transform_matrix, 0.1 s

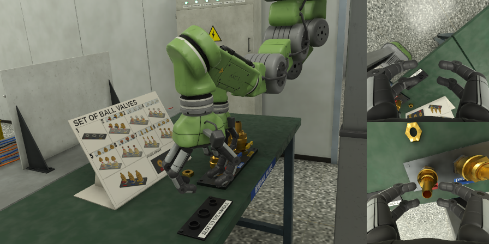R 282 207 93, 0 0 -100, -21 -98 0, 39, tips 18 -28 132, 18 27 131, -18 25 130, -18 -25 130. L 134 642 220, 0 0 -100, 67 74 0, 37, tips 19 27 130, 18 -26 131, -18 -26 130, -18 26 131. Base. Camera -140 1168 532, 48 -83 -29, -87 -48 -8
right matrix: 0.978 -0.208 0.002 0.282 -0.208 -0.978 0.001 0.207 0.002 -0.002 -1.000 0.093; gripper: 0.039; thumb: 0.018 -0.028 0.132; index: 0.018 0.027 0.131; middle: -0.018 0.025 0.130; ring: -0.018 -0.025 0.130
left matrix: -0.741 0.671 0.001 0.134 0.671 0.741 -0.005 0.642 -0.003 -0.003 -1.000 0.220; gripper: 0.037; thumb: 0.019 0.027 0.130; index: 0.018 -0.026 0.131; middle: -0.018 -0.026 0.130; ring: -0.018 0.026 0.131
base: 0.000 0.000 0.000

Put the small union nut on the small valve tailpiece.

right thumb: 0.018 -0.027 0.131; index: 0.018 0.028 0.131; middle: -0.018 0.027 0.130; ring: -0.018 -0.028 0.130
left matrix: -0.741 0.671 0.000 0.134 0.671 0.741 -0.004 0.642 -0.003 -0.003 -1.000 0.220; thumb: 0.019 0.026 0.130; index: 0.018 -0.027 0.131
